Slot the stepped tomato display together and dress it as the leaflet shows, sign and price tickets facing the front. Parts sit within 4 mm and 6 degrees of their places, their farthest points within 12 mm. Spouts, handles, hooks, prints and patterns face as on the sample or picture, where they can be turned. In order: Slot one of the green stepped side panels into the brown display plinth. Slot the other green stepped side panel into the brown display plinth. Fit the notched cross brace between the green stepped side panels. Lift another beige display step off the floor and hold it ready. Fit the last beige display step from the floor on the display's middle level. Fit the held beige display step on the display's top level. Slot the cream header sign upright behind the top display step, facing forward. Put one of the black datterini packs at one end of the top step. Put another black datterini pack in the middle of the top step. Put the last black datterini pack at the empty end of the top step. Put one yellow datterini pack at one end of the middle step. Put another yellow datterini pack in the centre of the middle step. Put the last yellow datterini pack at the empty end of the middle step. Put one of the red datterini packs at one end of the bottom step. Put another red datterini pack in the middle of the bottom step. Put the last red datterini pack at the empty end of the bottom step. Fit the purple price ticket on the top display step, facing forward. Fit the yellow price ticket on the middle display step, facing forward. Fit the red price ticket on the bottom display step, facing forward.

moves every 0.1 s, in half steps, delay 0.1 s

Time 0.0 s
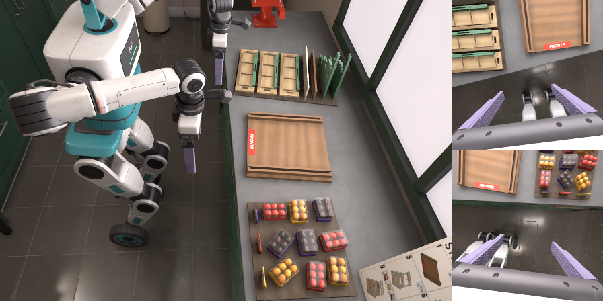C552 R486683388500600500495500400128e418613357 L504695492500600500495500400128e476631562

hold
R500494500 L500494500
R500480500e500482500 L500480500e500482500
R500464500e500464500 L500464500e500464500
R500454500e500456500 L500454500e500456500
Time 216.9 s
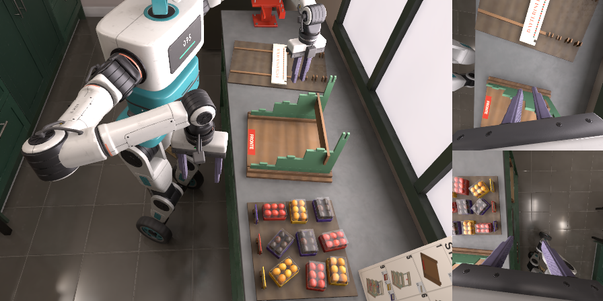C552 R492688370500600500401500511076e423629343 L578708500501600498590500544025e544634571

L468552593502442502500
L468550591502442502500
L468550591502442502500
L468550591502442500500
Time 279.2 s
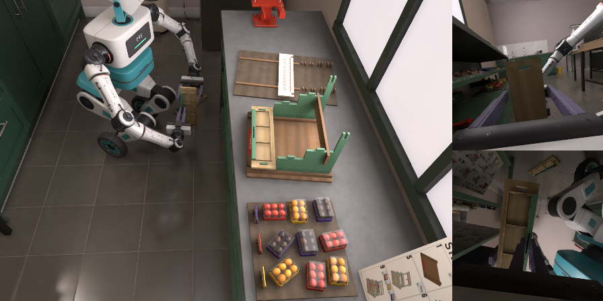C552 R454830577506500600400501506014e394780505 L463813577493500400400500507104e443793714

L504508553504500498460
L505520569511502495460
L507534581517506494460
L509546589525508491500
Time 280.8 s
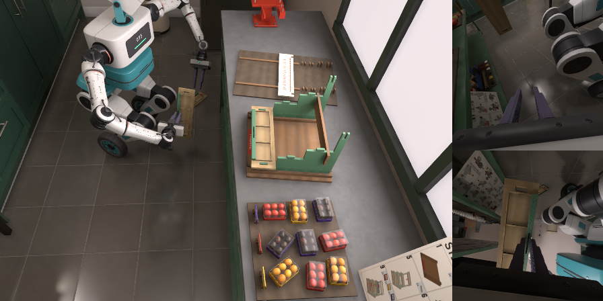C552 R449819553514535593402493517014e376752486 L467861654486576437408514537032e443756737

R482464424471506509500e453436485 L476586578536510488500
R476470427469508511500 L476588576534510486500
R467474428469508511500 L476588578534510486500
R455480431467508511500 L474586578536510488500
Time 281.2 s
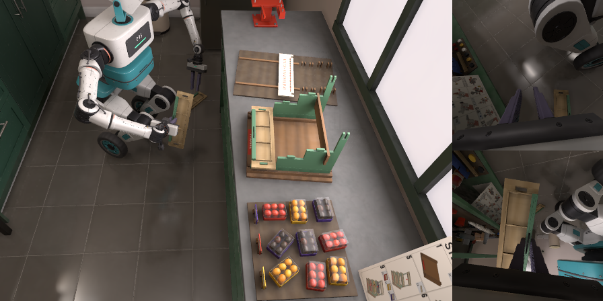C552 R444812536515558580404491525014e364739483 L461880670491591460412512547032e443760736

R445484434464508512500 L477584580536508486500
R440486437464508512500 L477584580536508486500
R436488437464508512500 L478584578534510487500
R434488437463508512500 L478582578534510487500
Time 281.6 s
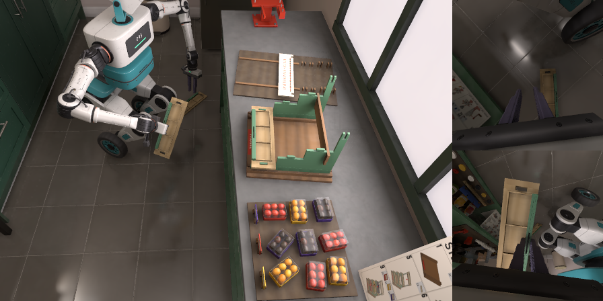C552 R432809521514579560407491534014e348735483 L456899688498599485417507555032e441770733

R435488435463510512500 L478580576534508486500
R435488435463510512500 L477580568528508487500
R433486434462508514500 L474578558521506492500e474562475
R433484434462508514500 L469576549513504495500e475558473
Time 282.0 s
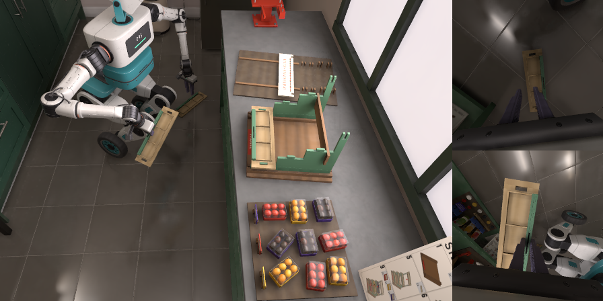C552 R417806507510594534411494544014e334739486 L450917704506600506421501561032e435784728

R434484437464508514500 L466572539506502497500e471554471
R440486443468508513500 L467564531
R449488452473506509500 L473554523
R465490466481504508500 L482538516
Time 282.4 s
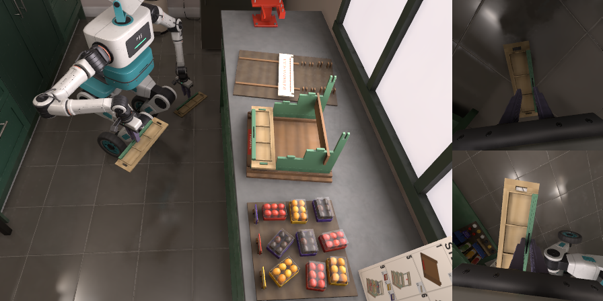C552 R403803494503600508414499552014e326743489 L443933712508599510422500562032e429794722

R480494480489502505500 L489522509e479520488
R491498491494500503500 L494510503
hold
R500498500500500500500
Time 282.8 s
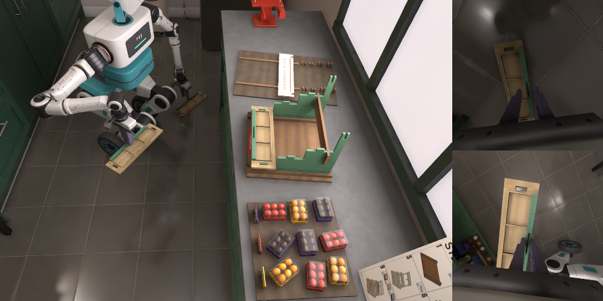C552 R399802490500600500415500553014e325744490 L441937713508599510422500562032e426797720

hold
hold
hold
L502508500
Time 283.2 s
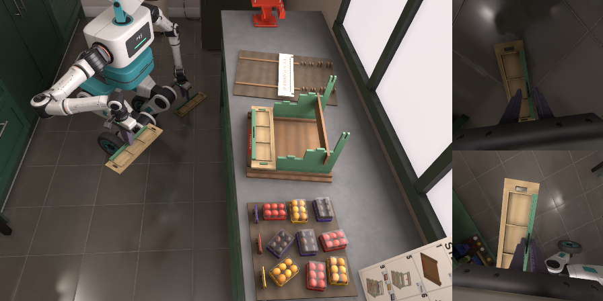C552 R399802490500600500415500553014e325744490 L441937713508599511422500562032e426797720

L502518500
L500534500
R500500500 L500544500
L498542500
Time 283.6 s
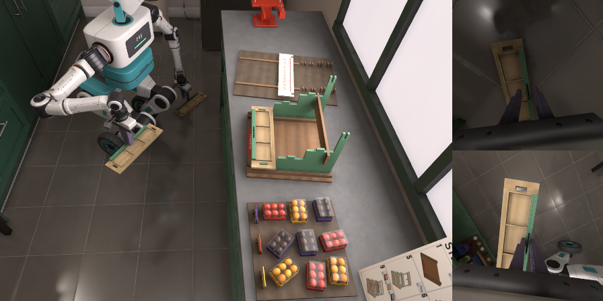C552 R399802490500600500415500553014e325744490 L441944713508599510422500562032e425803713

L500534500
L502522500
L502512498
L500506502
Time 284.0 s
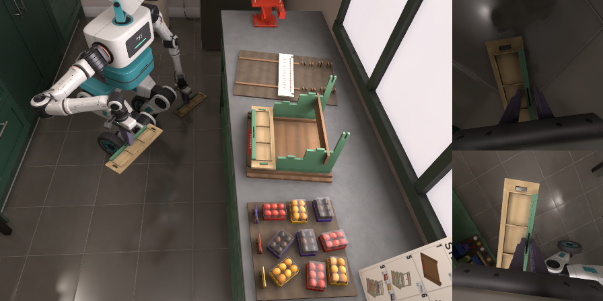C552 R399802490500600500415500553014e325744490 L441949713508599510422500562032e425808704

hold
L500500500
L498500498500500500469
hold
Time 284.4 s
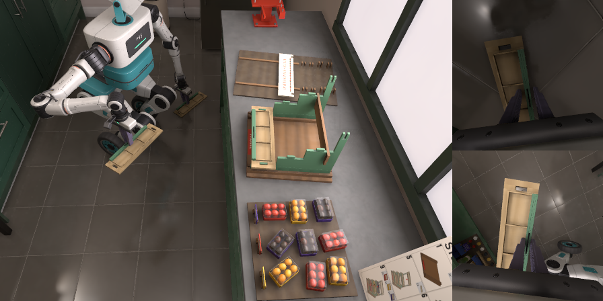C552 R399802490500600500415500553014e325744490 L441950713508599511422500562032e425808703

hold
hold
hold
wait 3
R500498500 L500498500
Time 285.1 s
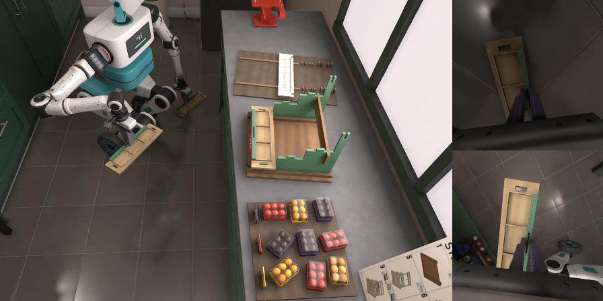C552 R399802490500600500415500553014e325744490 L441950713508599511422500562014e425808703

R500492500 L500494500e502494502
R500484500e500488500 L502486502e502486498
R500478500e500480500 L502480500e500480498
R500474500e500474500 L502474500e500474498
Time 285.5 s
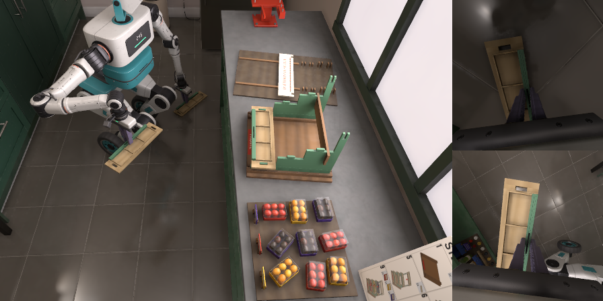C552 R399799490500600500415500553014e325741490 L441947713508599511421500562014e425806704

R500468500e500466500 L500466500e500466502
R500460500e500462500 L500458500e497460506
R500456500e500458500 L500454500e497454510
R500450500e502458500 L500450500e498450518
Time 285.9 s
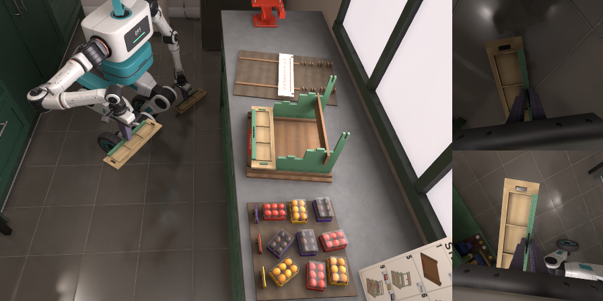C552 R399790490500600500415500553014e325733490 L441938713508599511421500562014e425797705

R500450500e502458498 L500450502e498452518
R500454500e502458500 L500454500e497456510
R500460500e500458500 L500460500e500460500
R500460500e500460500 L500462500e500462498
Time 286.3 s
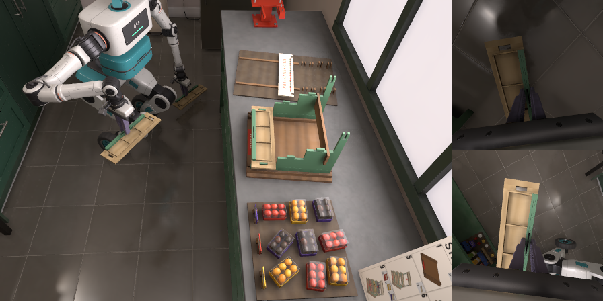C552 R399780490500600500415500553014e325723490 L441928714508599511421500562014e425786707

R500460500e500462500 L502460498e500460500
R500458500e500460500 L500458500e498458502
R500460500e500460500 L500460500e498462496
R500460500e500458500 L500460500e500460496
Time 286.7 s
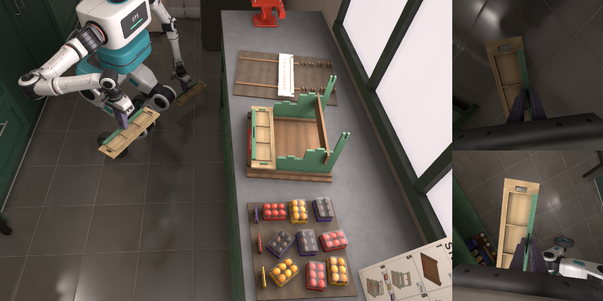C552 R399771490500600500415500553014e325715490 L441919713508599511422500562014e425777707

R500458500e500458500 L502458500e500458502
R500458500e500460500 L502458502e500460502
R500456500e500460500 L500458502e498458502
R500458500e500458500 L500460500e498460500
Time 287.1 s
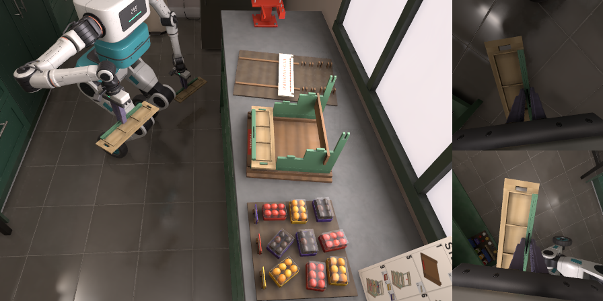C552 R399762490500600500415500553014e325705490 L441909713508599510421500562014e425768707

R500462500e500460500 L500462500e500462498
R500462500e500462500 L500462498e500462498
R500456500e500460500 L500458500e500458504
R500458500e500460500 L500458500e498458504
